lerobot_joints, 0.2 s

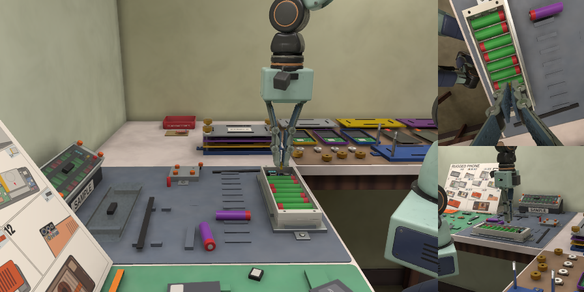R joints -27 0 -10 130 1 50 -113, 337 99 908, 0 1 -100, 77 64 0, 4. Torso joints 250. Base. Camera -9 705 1146, 62 -72 -30, -76 -65 0
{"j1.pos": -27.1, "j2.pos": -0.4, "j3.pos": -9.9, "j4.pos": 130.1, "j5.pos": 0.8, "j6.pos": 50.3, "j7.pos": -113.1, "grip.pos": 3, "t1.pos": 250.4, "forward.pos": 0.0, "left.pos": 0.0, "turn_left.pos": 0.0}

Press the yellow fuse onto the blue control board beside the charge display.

{"j1.pos": -23.5, "j2.pos": 1.5, "j3.pos": -13.1, "j4.pos": 129.2, "j5.pos": 0.6, "j6.pos": 49.1, "j7.pos": -120.7, "grip.pos": 0, "t1.pos": 250.3, "forward.pos": -0.1, "left.pos": 0.1, "turn_left.pos": 0.0}
